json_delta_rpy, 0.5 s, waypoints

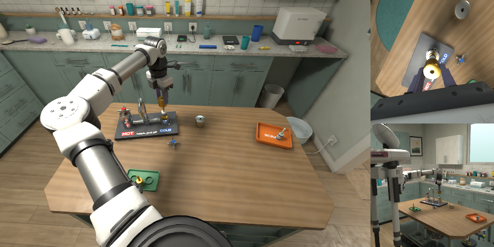R 842 51 1018, 1 0 -100, -75 -67 0, 39. Base. Head -4 46. Camera 250 -6 1461, 70 -5 -72, -8 -100 0

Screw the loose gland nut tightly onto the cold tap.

{"arm": {"position": {"x": 0.0, "y": -1.4, "z": -39.3}, "rotation": {"roll": 0.0, "pitch": 0.0, "yaw": -0.1}, "grip": 0.26}}
